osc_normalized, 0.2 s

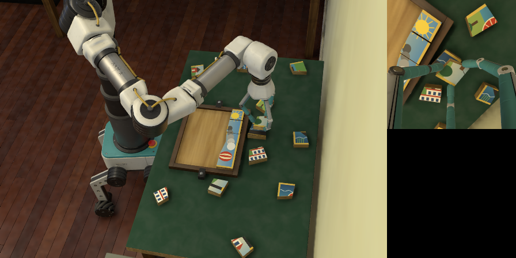R 565 -321 66, 1 0 -100, 99 -15 1, 47, tips 0 -25 198, 29 14 199, -29 15 199. Base. Camera 479 -1351 1354, -9 61 -78, 99 1 -10

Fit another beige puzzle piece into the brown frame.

[-0.265, -0.177, -0.005, 0.010, -0.002, 0.014, 0.63, 0.000, 0.000, 0.000, 0.000, 0.000, 0.000, 0.000, 0.000, 0.000, 0.000, 0.000, 0.000]
